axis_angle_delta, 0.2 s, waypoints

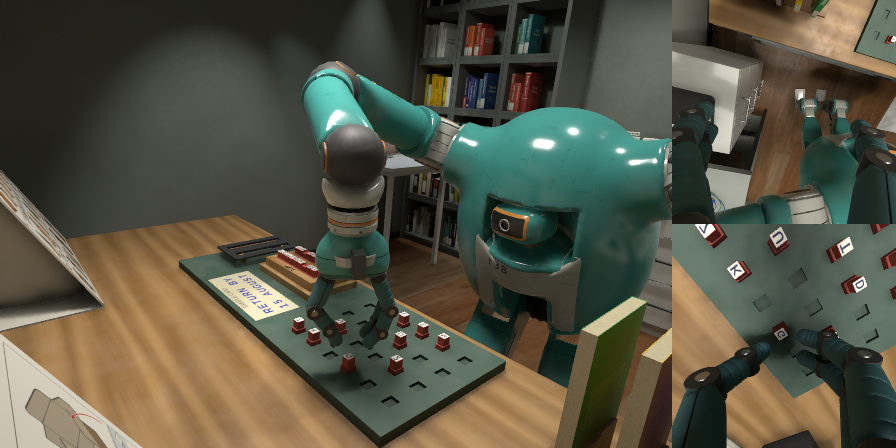R 583 -80 72, -7 0 -100, -74 67 5, 24, tips 0 -21 145, 12 20 146, -12 20 146. L 329 277 321, 0 -1 -100, -1 -100 1, 126, tips 0 75 145, 12 -74 147, -12 -74 147. Base. Camera 1002 219 376, -75 -60 -29, -63 77 4

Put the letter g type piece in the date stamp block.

right position: 0.2 0.1 -1.1; rotation: 0.36 -0.92 -0.17 0.4; gripper: 2.4; thumb: 0.0 0.0 0.0; index: 0.0 0.0 0.0; middle: 0.0 0.0 0.0
left position: 0.0 0.0 0.0
base: 0.0 0.0 0.0
